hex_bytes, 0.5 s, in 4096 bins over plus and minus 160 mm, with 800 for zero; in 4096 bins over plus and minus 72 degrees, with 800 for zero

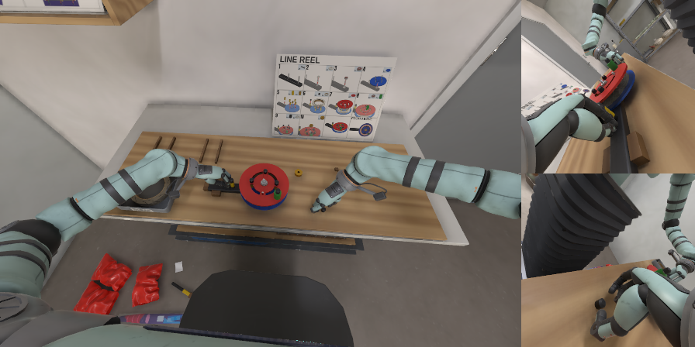R 191 566 251, 0 100 0, -92 0 -38, 20, tips 14 17 91, 14 61 91, 5 36 62. L -126 550 331, 29 95 6, -94 30 -17, 0, tips 12 -43 102, 19 -46 105, 4 -40 103. Base. Camera 589, -1 82 57, 100 1 0

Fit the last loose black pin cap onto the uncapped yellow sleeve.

7FA7FF879800800800E017FF82E80180079E801800800800800800800800800800FF8800800800800800800800800800800800800
